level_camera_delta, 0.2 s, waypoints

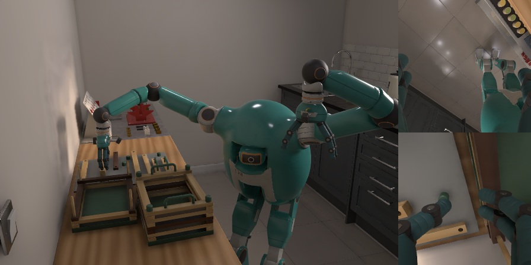R -445 634 1495, 0 100 -6, 4 -6 -100, 32, tips 0 -25 145, 12 24 147, -12 24 147. L 324 383 998, 0 100 0, -84 0 55, 126, tips 0 75 145, 12 -74 147, -12 -74 147. Base. Camera 1552, -1 31 95, 100 2 0

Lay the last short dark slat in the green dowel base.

R497501536500519500501i500500500m500500500 L500499500500500500500 B500500500
